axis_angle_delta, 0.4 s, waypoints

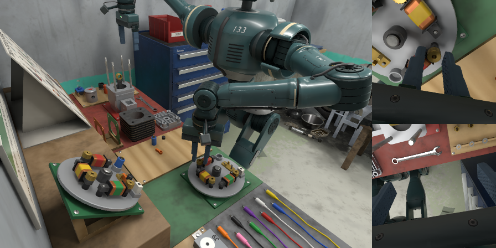R 356 -322 259, 0 0 -100, 0 -100 0, 110. L 421 237 60, 0 0 -100, 59 -81 0, 24. Base. Camera 805 614 525, -54 -64 -54, -78 62 5

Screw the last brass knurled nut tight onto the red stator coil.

right position: 0.0 0.0 0.0
left position: 0.0 0.0 0.0; rotation: 0.00 0.00 1.00 51.8
base: 0.0 0.0 0.0
